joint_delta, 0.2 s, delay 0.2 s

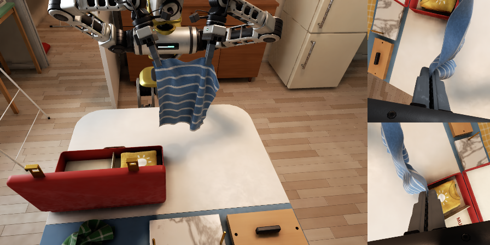R joints 144 34 -101 107 120 -71 -12, 396 -43 400, 42 31 -85, 91 -14 39, 2. L joints 122 45 -74 109 106 -98 -17, 396 135 399, 42 -19 -89, -91 -9 -41, 2. Torso joints 348. Base. Camera 1170 -54 841, -72 10 -68, 11 99 3

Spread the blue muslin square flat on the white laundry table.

R500500500501499500500498 L497516504502501495487503 B500500500
